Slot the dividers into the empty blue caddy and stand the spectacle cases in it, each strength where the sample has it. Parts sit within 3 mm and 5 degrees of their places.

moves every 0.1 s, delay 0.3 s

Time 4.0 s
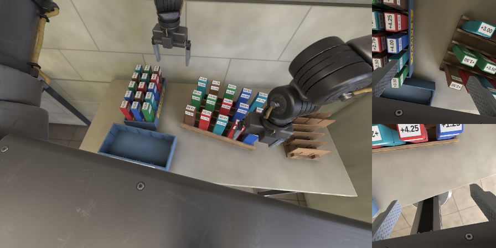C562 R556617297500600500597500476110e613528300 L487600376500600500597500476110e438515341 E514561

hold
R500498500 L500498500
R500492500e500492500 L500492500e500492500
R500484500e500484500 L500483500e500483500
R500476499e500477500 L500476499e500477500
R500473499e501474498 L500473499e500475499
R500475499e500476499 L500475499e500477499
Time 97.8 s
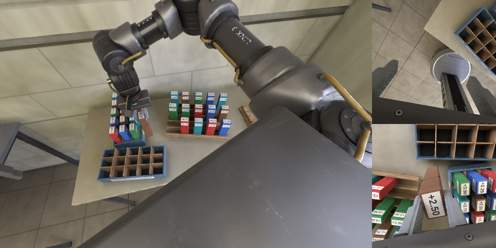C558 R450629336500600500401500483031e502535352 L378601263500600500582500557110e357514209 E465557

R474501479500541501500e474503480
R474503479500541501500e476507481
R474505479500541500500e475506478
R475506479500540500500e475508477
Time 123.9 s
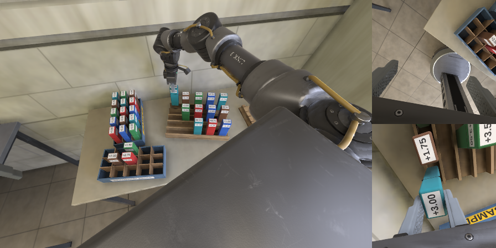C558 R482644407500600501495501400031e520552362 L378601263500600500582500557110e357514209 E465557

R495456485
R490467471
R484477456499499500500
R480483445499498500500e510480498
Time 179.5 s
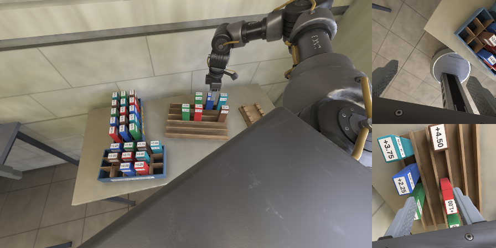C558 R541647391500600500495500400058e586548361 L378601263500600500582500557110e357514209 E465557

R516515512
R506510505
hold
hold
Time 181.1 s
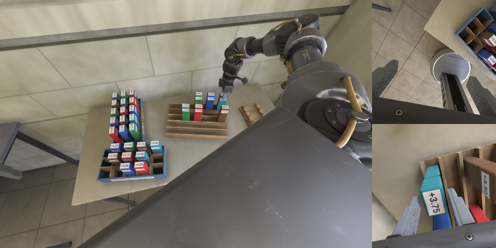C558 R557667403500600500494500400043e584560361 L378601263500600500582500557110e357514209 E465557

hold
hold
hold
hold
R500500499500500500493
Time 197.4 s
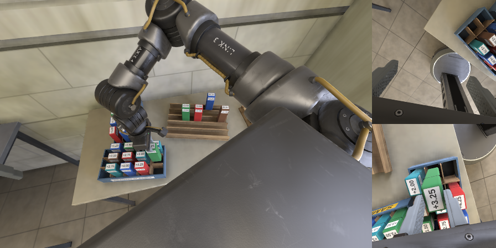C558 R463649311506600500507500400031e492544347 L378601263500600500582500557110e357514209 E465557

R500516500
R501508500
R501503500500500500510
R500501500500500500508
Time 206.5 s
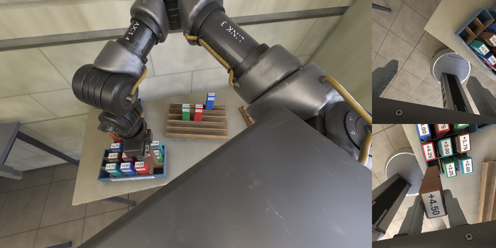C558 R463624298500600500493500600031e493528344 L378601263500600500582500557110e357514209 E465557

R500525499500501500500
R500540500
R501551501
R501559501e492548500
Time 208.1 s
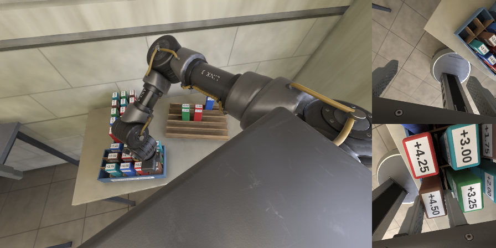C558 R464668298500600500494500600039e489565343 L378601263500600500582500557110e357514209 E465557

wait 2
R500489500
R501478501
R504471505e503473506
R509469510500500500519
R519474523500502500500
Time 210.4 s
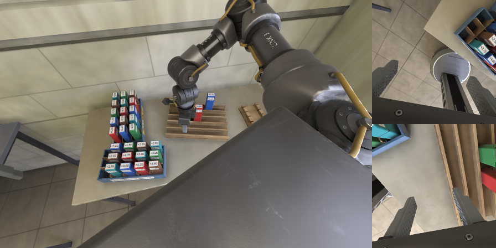C558 R499650341500600500511500599058e543546367 L378602263500600500582500557110e357514209 E465557

R498500499 L499500498 B500500546
B500500555
B500500556
R499499499 B500500546
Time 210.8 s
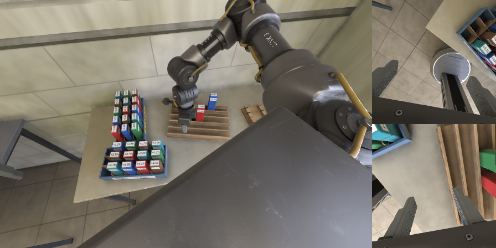C558 R499650341500600500511500599058e539546367 L378601263500600500582500557110e356514205 E465557

B500500529
B500500510
R505501502 L504499504
hold
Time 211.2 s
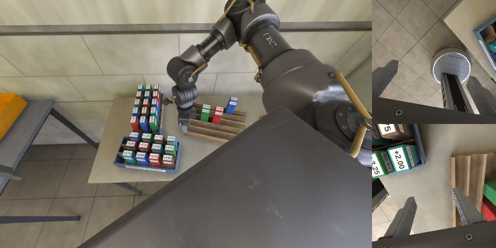C558 R499650342501600500511500599058e543546368 L378602263500600500582500557110e358514209 E465557

L500500501
hold
hold
hold
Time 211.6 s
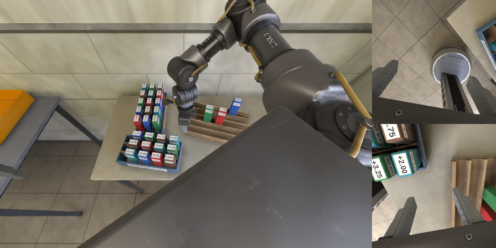C558 R499650341500600500511500599058e542546366 L378601263500600500582500557110e356514208 E465557

hold
hold
hold
R506500507
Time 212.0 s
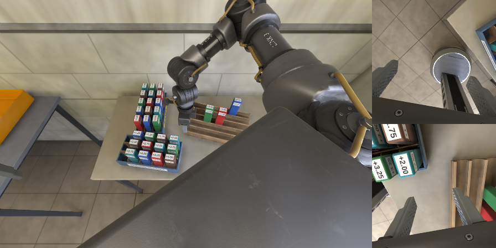C558 R499650341500600500511500599058e543546367 L378602264500600500582500557110e357514209 E465557

R513499515500501500500
R523498525500503500500e538505501
R531498534500504500500e548508499
R537499540500505500500e550504496
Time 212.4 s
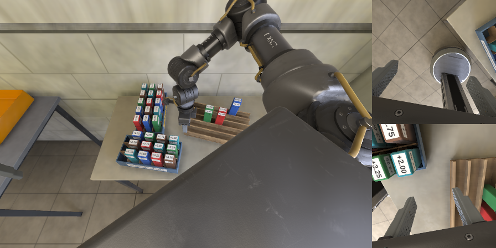C558 R501650343500600500511500599058e547546367 L378602264500600500582500557110e357514209 E465557

R539499543500506500500e547498494
R538500543500506500500
R537501543501506500500e541507491
R534506538501505500500
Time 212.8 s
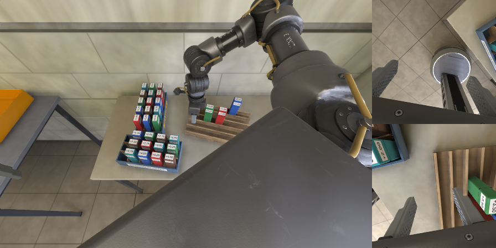C558 R514648358500600500517500598058e567546366 L378600263500600500582500557110e357513209 E465557

R530509533500504500500
R522512524500503500500
R512513513
R503508505
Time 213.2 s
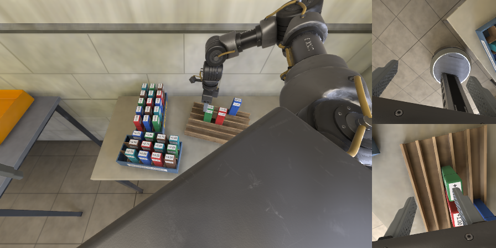C558 R530651375500600500525500597058e582551362 L378602264500600500582500557110e357514209 E465557

hold
hold
hold
R500508499
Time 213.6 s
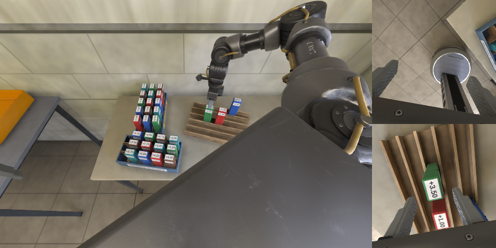C558 R534655380500600499527501596058e582553362 L378602263500600500582500557110e357514209 E465557

R500516499501500500485
R500522499
R500524499
R499520500
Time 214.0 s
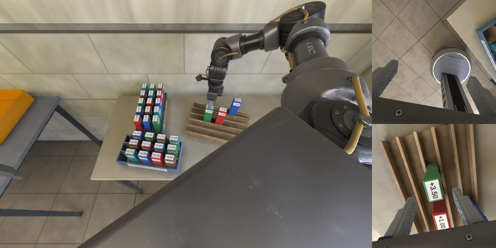C558 R534657380500600500527500596058e582554362 L378602264500600500582500557110e357514209 E465557

R500514500500500500500
R500507500
R500502499
hold
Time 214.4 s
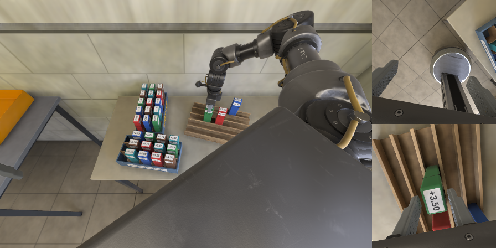C558 R534666380500600500527500596043e579559363 L378602264500600500582500557110e357514209 E465557

R500500500500500500484
R500500500
hold
hold
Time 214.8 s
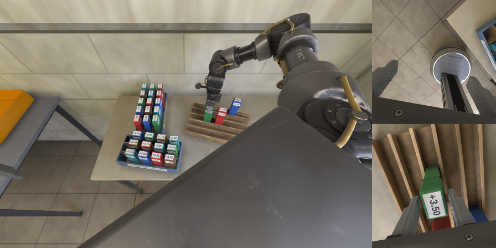C558 R534667380500600500527500596043e579560363 L378602264500600500582500557110e357514209 E465557

hold
hold
R500499500500500500493
R500499500500500500504
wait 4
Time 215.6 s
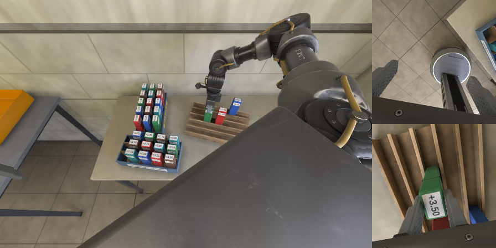C558 R534667380500600500527500596031e579560363 L378602264500600500582500557110e357514209 E465557

R500489500e502491500
R500476499e504483500
R497462498
R493454495
R479453488
R464459480
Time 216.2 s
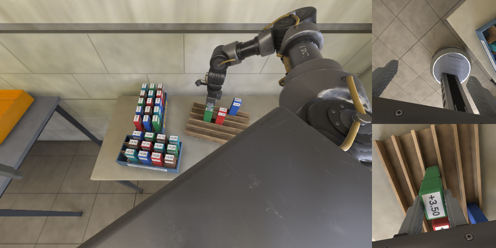C558 R534658380500600501527500596031e581554362 L378602264500600500582500557110e357514209 E465557

R453466475500499499500e465480509
R449472472500498499500e458481509
R447476470499498500500e453484507
R448479470499498500500e451486505
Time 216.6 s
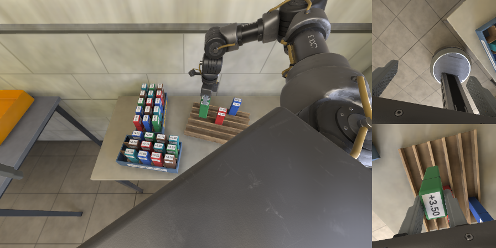C558 R520641372500600501527499596031e574545364 L378602264500600500582500557110e356514209 E465557

R447481470500498500500e446485502
R447482470500498501500e443479497
R446484469500498501500e443479493
R445485469500498500500e443484490
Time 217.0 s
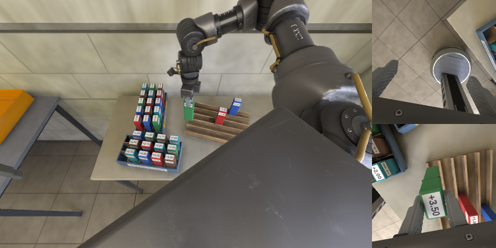C558 R498631360501600501524499597031e553538366 L378601264500600500582500557110e357514209 E465557

R446487469499498500500e444491487
R445487469499498500500e446491484
R446489469500498501500
R445491469500498501500
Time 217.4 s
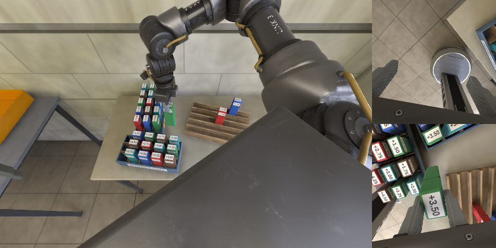C558 R475625347501600500521500598031e528531362 L378601264500600500582500557110e357514209 E465557

R445492469500498500500
R444493468500498500500
R445495469500498501500e450499465
R446498469500498501500e452500461
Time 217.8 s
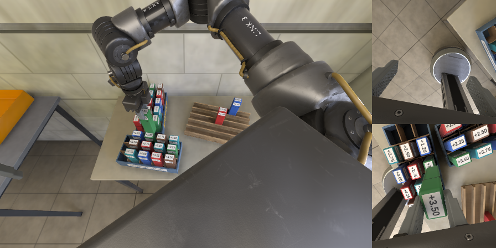C558 R451621333501600500518500598031e504530352 L378601264500600500582500557110e357514209 E465557

R448502471e454505459
R455506474501499501500e461508461
R468510482
R481513490
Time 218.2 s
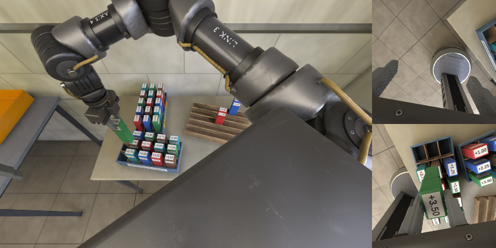C558 R428620320501600500516500599031e484530336 L378602264500600500582500557110e357514209 E465557

R493509497
hold
hold
hold
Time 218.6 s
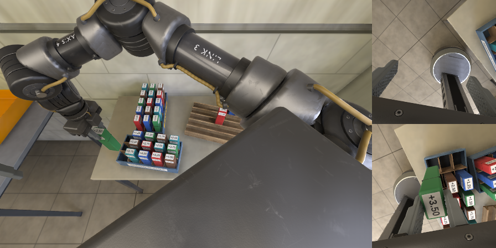C558 R418624315500600500515500599031e475534327 L378602264500600500582500557110e357514209 E465557

R500511499
R500525499499499499500
R500541500
R500551501500500500500
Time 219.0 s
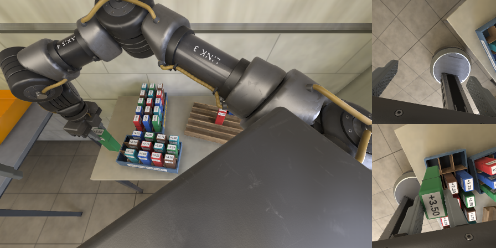C558 R418626315500600500515500599031e475536328 L378601264500600500582500557110e357514209 E465557

R500560500
R500559500
R500552499
R500543499
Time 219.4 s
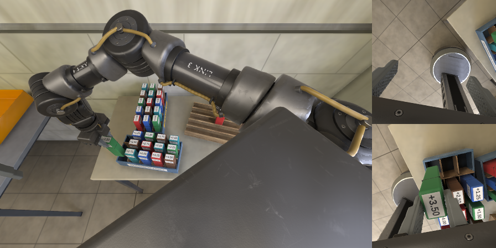C558 R418650315501600499514500599031e472551326 L378602263500600500582500557110e357514209 E465557

R501529500
R501517501
R500508500
R500503500500500500510
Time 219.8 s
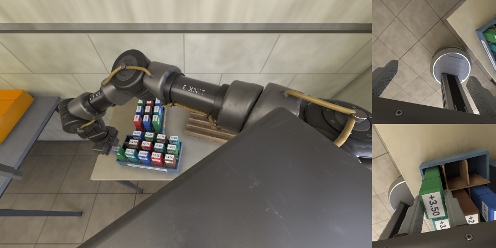C558 R419666315501600500514500599031e471565322 L378602264500600500582500557110e357514209 E465557

R501500499500500500508
hold
R500500500
hold
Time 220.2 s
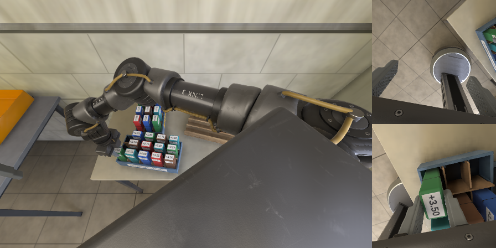C558 R418668315500600500514500599041e471567322 L378602264500600500582500557110e357514209 E465557

hold
hold
hold
hold
R500489500
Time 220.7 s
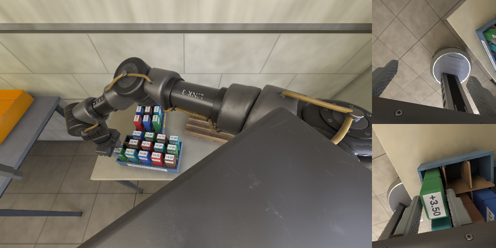C558 R418668315500600500514500599039e471567322 L378602264500600500582500557110e357514209 E465557

R501478500
R505470502
R512470506500500500519
R526473513
R542479519
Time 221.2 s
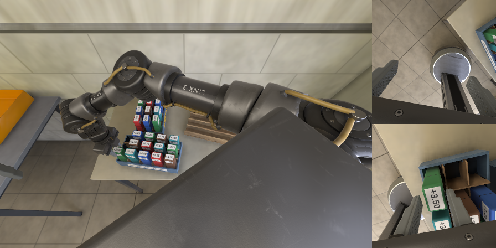C558 R419660315500600500514500599039e472562325 L378602264500600500582500557110e357514209 E465557

R552484524499501500500
R556488526499502500500e546486543 Le500500500
R557491526500502499500
R558492525500502499500
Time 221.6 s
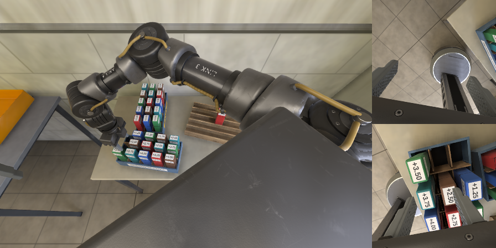C558 R435651322500600500515500599058e486554342 L378602264500600500582500557110e357514209 E465557

R558494525500502499500
R557495526500502500500e555492528
R557497526500502500500e556492524
R557497525499502499500e557493520
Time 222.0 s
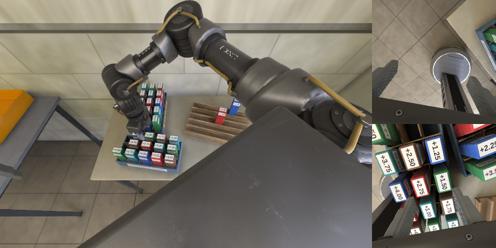C558 R459647333500600500518500598058e507550357 L378602264500600500582500557110e357514209 E465557

R557497526e557495515
R557498525500502499500e560495512
R557499525500502500500e561497507
R556500525500502500500e562499503
